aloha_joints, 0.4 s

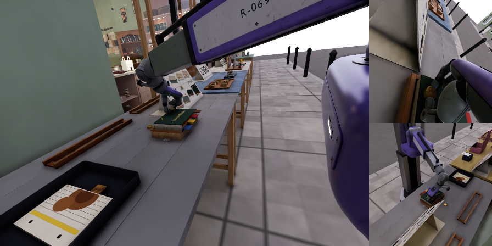R joints 13 78 163 -38 -76 93, 667 -247 861, 0 0 -100, -11 -99 0, 3, tips 14 30 104, 18 64 105, 7 33 70, -8 28 64, -17 31 57. Torso joints 700. Base. Camera 176 306 1107, 57 -73 -39, -81 -57 -12
[0.218, 1.355, 0.163, -0.658, -1.333, 1.618, 0.03, 0.014, 0.030, 0.104, 0.018, 0.064, 0.105, 0.007, 0.033, 0.070, -0.008, 0.028, 0.064, -0.017, 0.031, 0.057, 0.700, 0.000, 0.000, 0.000]

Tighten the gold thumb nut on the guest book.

[0.222, 1.353, 0.155, -0.659, -1.289, 1.562, 0.04, 0.017, 0.029, 0.105, 0.018, 0.065, 0.105, 0.007, 0.033, 0.070, -0.008, 0.029, 0.063, -0.018, 0.031, 0.056, 0.700, 0.000, 0.000, 0.000]
